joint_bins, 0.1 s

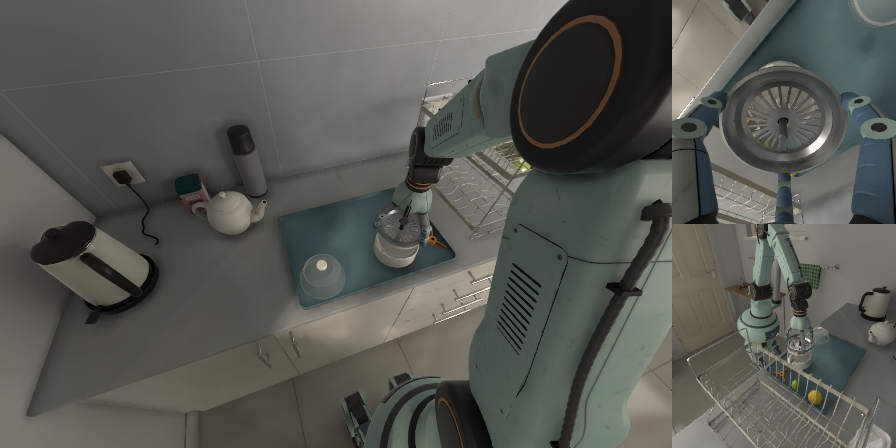R joints 19 13 115 5 42 -39, 400 -133 142, 5 0 -100, 96 29 5, 132, tips 0 -74 148, 64 37 147, -63 37 147. Torso joints 271. Base. Camera 45 185 675, 60 -21 -77, -33 -95 0

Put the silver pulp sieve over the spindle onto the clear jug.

129 129 126 131 131 125 210 128 128 128 128 128 128 128 128 128 128 128 128 128
